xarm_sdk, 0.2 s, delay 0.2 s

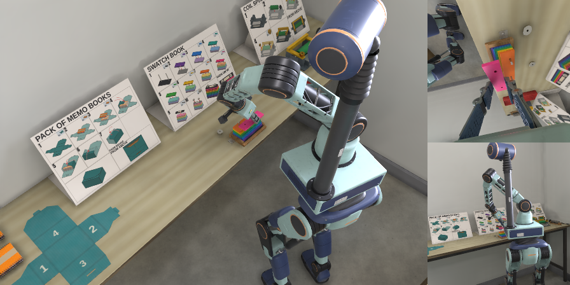R 365 124 128, 22 -51 -83, 92 40 0, 33. Base. Camera -588 758 1292, 59 -29 -76, -45 -89 -1
arm.set_servo_cartesian([365.2, 123.9, 127.7, 179.9, 33.4, 113.3])
arm.set_gripper_position(202)
base.move(0.0, 0.0, 0.0)

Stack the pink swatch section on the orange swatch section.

arm.set_servo_cartesian([367.4, 107.2, 121.9, 180.4, 37.6, 110.5])
arm.set_gripper_position(135)
